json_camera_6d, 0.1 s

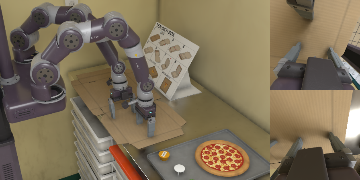R 44 164 1501, 1 87 49, 45 44 -78, 94. L -54 105 1599, 10 94 33, -89 23 -39, 94. Base. Camera 1788, 0 -87 -49
{"right": {"position": [0.044, 0.164, 1.501], "rotation": [0.895, -0.225, 0.385, 0.446, 0.440, -0.780], "gripper": 0.094}, "left": {"position": [-0.054, 0.105, 1.599], "rotation": [0.445, 0.253, -0.859, -0.890, 0.227, -0.395], "gripper": 0.094}, "base": [0.000, 0.000, 0.000]}

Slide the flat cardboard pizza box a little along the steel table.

{"right": {"position": [0.041, 0.168, 1.502], "rotation": [0.895, -0.221, 0.387, 0.446, 0.441, -0.779], "gripper": 0.094}, "left": {"position": [-0.056, 0.110, 1.600], "rotation": [0.445, 0.254, -0.859, -0.891, 0.221, -0.396], "gripper": 0.094}, "base": [0.000, 0.000, 0.000]}
